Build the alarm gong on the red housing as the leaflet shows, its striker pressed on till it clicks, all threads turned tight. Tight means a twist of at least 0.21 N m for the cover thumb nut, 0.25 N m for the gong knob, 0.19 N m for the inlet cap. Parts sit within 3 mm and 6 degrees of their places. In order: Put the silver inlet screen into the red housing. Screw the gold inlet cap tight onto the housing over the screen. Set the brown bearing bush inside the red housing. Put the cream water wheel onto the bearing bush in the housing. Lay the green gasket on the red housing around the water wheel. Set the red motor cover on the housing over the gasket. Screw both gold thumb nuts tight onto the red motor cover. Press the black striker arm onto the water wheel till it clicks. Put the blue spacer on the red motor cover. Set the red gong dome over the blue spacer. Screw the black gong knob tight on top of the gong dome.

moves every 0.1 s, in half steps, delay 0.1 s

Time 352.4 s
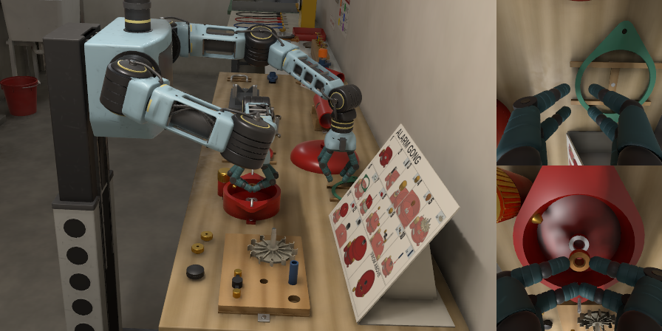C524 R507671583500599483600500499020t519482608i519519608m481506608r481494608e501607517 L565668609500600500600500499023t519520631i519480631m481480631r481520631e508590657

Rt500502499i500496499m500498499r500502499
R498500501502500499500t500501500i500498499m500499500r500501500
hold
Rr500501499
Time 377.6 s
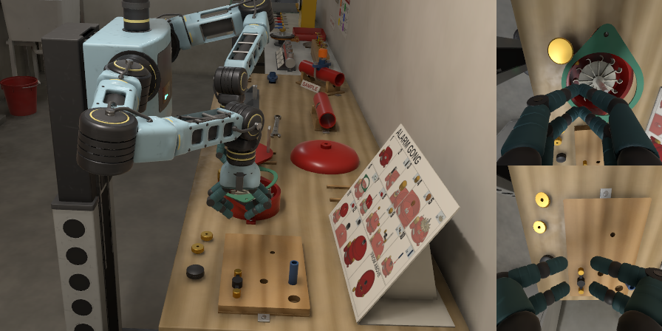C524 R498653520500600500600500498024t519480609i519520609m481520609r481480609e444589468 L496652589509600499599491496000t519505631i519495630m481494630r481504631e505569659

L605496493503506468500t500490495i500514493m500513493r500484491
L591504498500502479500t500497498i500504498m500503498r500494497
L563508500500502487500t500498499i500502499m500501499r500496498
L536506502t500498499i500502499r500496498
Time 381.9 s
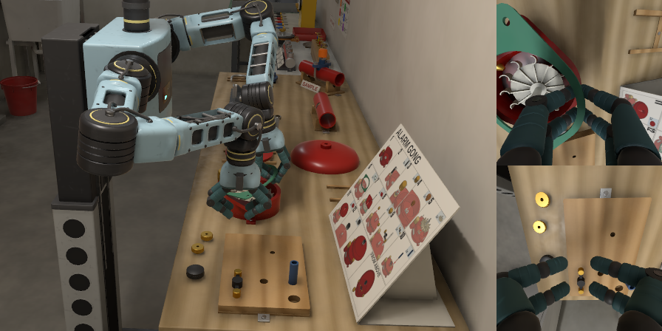C524 R499653520500600500600500498024t519480609i519520609m481520609r481480609e444589468 L521659586524597500597476493000t519505628i519495628m481495628r481505628e506573655

L511502509499496525500
L511504507499496525500t500499502i500501502m500501502r500499502
L509506508499494525500t500498499i500504498m500505498r500496498
L507510508499494525500t500490495i500515492m500515492r500485492
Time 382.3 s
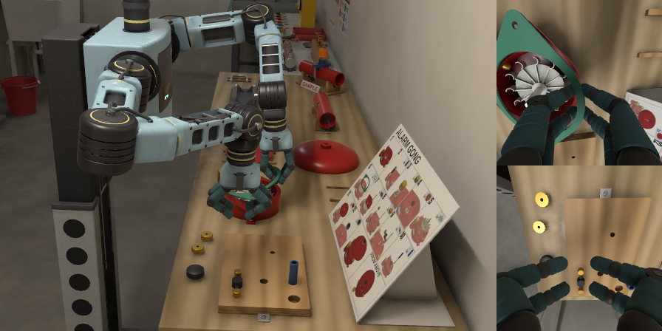C524 R499653520500600500600500498024t519480609i519520609m481520609r481480609e444589468 L523660587510599501599490495000t519507631i519493631m481493632r481507631e507576657

L504508507499494519500t500484491i500524486m500524486r500477486
L502506506t500483491i500525485m500525485r500475485
L501502504499498504500
Li500524486r500476486
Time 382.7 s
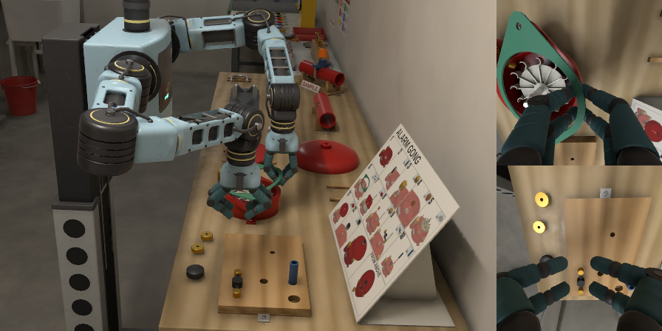C524 R499653520500600500600500498024t519480609i519520609m481520609r481480609e444589468 L524661588500600501600500498000t519505630i519495630m481495630r481505630e507579658

hold
hold
L499504502500500494500
L501506502500500485500
L502510501500500479500
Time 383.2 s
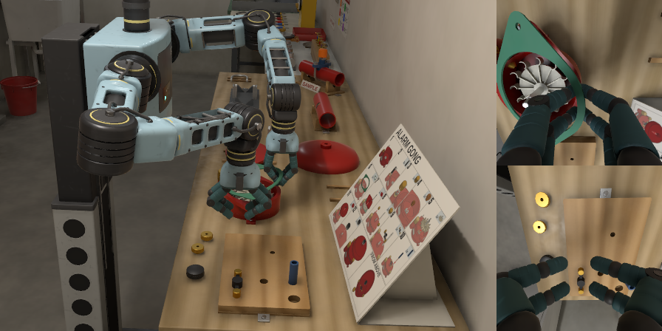C524 R499653520500600500600500498024t519480609i519520609m481520609r481480609e444589468 L524662588500600501600500498000t519505630i519495630m481495630r481505630e507580658

L503510503499500477500
L503512503499500477500
L501512504497500478500t500485492
L501512502497500478500
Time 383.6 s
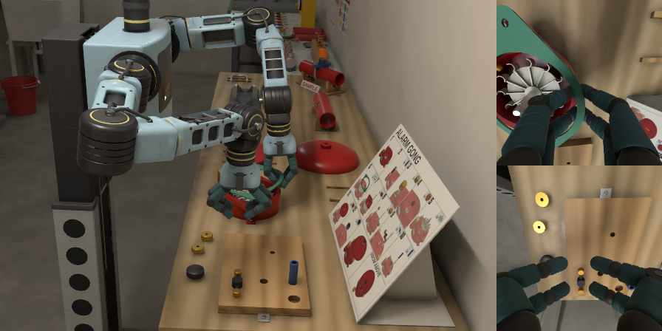C524 R499653520500600500600500498024t519480609i519520609m481520609r481480609e444589468 L525663588512599500599488498000t519504630i519495630m481495630r481505630e507578658

L501512502500500479500
L500508500500500485500e499490490
hold
hold
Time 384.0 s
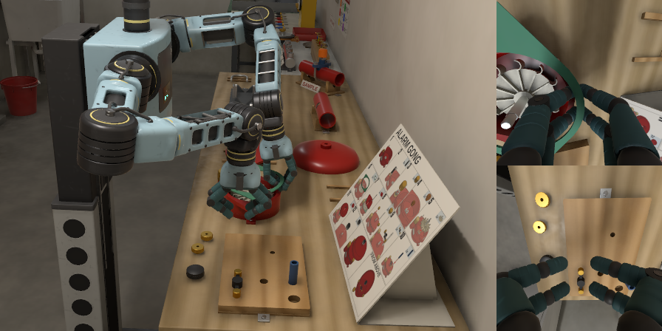C524 R499653520500600500600500498024t519480609i519520609m481520609r481480609e444589468 L526665588523597500597477498000t519505630i519495631m481495630r481505630e507577656

hold
hold
L497500503
L494500502
hold
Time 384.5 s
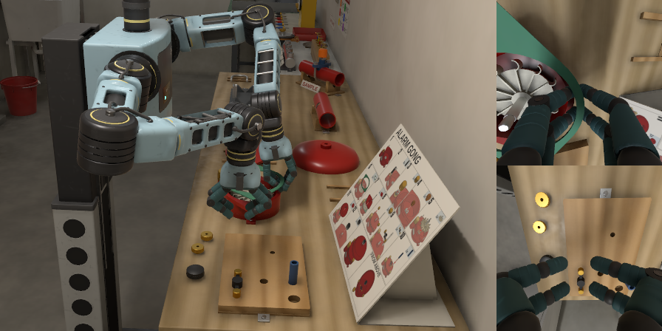C524 R499653520500600500600500498024t519480609i519520609m481520609r481480609e444589468 L526666588524597500597476499000t519505630i519495631m481495630r481505630e507576656

L494498502
L494498502
L494498502
hold
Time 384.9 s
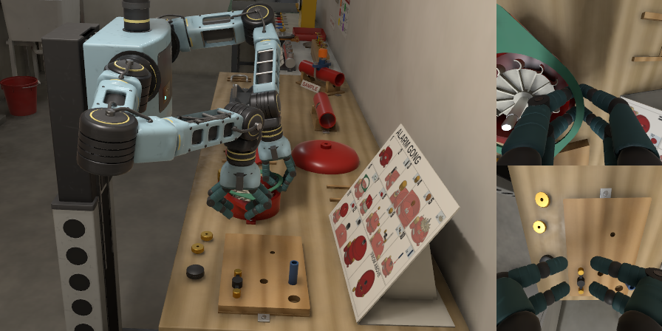C524 R499653520500600500600500498024t519480609i519520609m481520609r481480609e444589468 L525666588524597500597476499000t519504630i519495631m481495630r481505630e507576656

L494500502
L494500502
L494500502
L494498502
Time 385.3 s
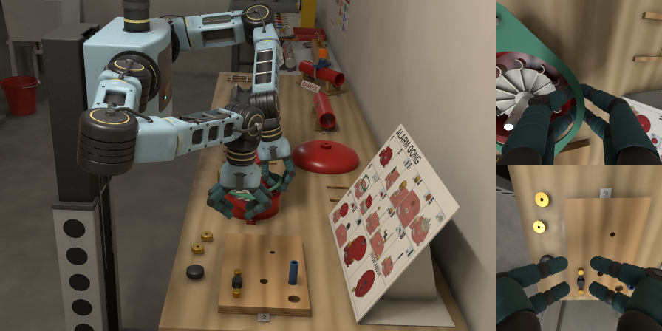C524 R499653520500600500600500498024t519480609i519520609m481520609r481480609e444589468 L525666588524597500597476499000t519504630i519495630m481495630r481505630e507576656

L494498502
L494498500
hold
L494500500
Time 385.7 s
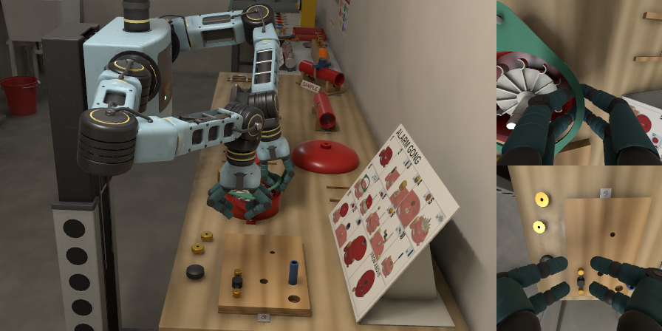C524 R499653520500600500600500498024t519480609i519520609m481520609r481480609e444589468 L524666588524597500597476499000t519504630i519495630m481495630r481505630e507576656

hold
hold
L496498501
hold
hold
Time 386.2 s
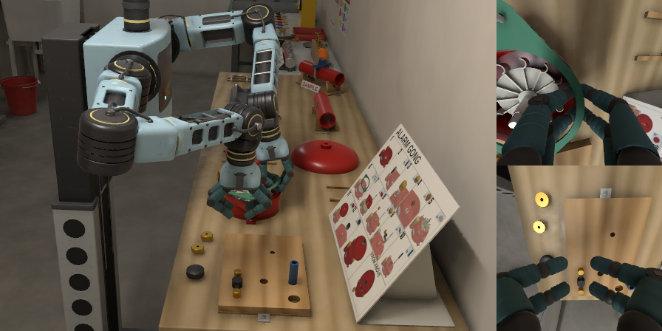C524 R499653520500600500600500498024t519480609i519520609m481520609r481480609e444589468 L524666588524597500597476499000t519504630i519495630m481495630r481505630e507576656

hold
L499500502499500504500
L499500502499500511500
L501502502500500515500
L500502500501500516500
